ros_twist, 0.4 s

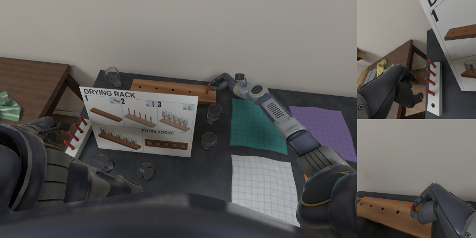R 592 -100 92, 1 78 -62, 100 -3 -2, 2, tips 15 32 125, 16 55 126, 6 44 68, -10 42 60, -21 40 55. L 250 478 151, -11 11 -99, -86 -51 4, 14, tips 15 -27 124, 15 -68 126, 6 -44 74, -10 -40 66, -21 -39 60. Base. Head 6 64. Camera 94 6 726, 43 4 -90, 10 -99 0

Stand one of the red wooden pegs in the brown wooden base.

right_twist: {linear: {x: 0.000, y: -0.001, z: -0.006}, angular: {x: 0.00, y: 0.00, z: 0.00}}
right_gripper: {position: 0.000}
right_thumb: {thumb_x: 0.000, thumb_y: 0.000, thumb_z: 0.000}
right_index: {index_x: 0.000, index_y: 0.000, index_z: 0.000}
right_middle: {middle_x: 0.000, middle_y: 0.000, middle_z: 0.000}
right_ring: {ring_x: 0.000, ring_y: 0.000, ring_z: 0.000}
right_little: {little_x: 0.000, little_y: 0.000, little_z: 0.000}
left_twist: {linear: {x: 0.000, y: 0.000, z: 0.000}, angular: {x: 0.00, y: 0.00, z: 0.00}}
left_gripper: {position: 0.014}
left_thumb: {thumb_x: 0.000, thumb_y: 0.000, thumb_z: 0.000}
left_index: {index_x: 0.000, index_y: 0.000, index_z: 0.000}
left_middle: {middle_x: 0.000, middle_y: 0.000, middle_z: 0.000}
left_ring: {ring_x: 0.000, ring_y: 0.000, ring_z: 0.000}
left_little: {little_x: 0.000, little_y: 0.000, little_z: 0.000}
cmd_vel: {linear: {x: 0.000, y: 0.000}, angular: {z: 0.000}}
head: {pan: 0.00, tilt: 0.00}
